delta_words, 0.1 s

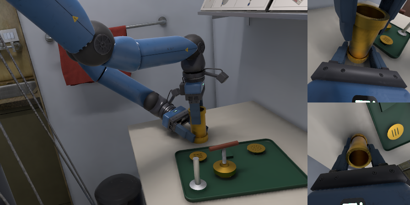R 97 360 787, 1 100 0, -28 0 -96, 56. L 94 422 790, 65 34 -68, -72 0 -69, 59. Base. Camera 1245, -4 35 94, 99 13 0

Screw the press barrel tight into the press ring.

R right 0 cw 27 close 10 L down 1 tipaway 0 close 10 B500500500
